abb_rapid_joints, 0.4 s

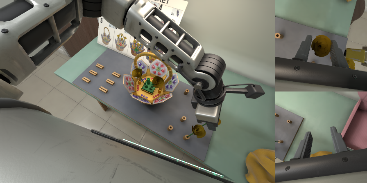R joints 82 108 -78 121 -78 57 -14, 369 -415 257, 52 24 -82, 42 -91 0, 40. L joints 91 0 -111 103 -98 38 7, 290 -169 120, -8 -52 -85, -99 15 0, 40. Torso joints 429. Base. Head 19 60. Camera 103 21 505, 47 16 -87, 32 -95 0
T_ROB_R: MoveAbsJ [81.7,108.5,-78.5,121.2,-77.8,57.5,-14.0], vmax, fine, tool0;
T_ROB_R: g_MoveTo 40.3;
T_ROB_L: MoveAbsJ [91.2,0.2,-111.2,103.0,-97.8,37.7,7.3], vmax, fine, tool0;
T_ROB_L: g_MoveTo 39.6;
Set_torso [428.7];
Set_base [0.0,0.0,0.0];
Set_head [18.9,60.2];

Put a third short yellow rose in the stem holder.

T_ROB_L: MoveAbsJ [92.7,0.7,-109.7,104.0,-96.1,38.9,7.1], vmax, fine, tool0;
T_ROB_L: g_MoveTo 0.0;
Set_base [0.1,-0.1,0.0];
Set_head [18.9,60.1];
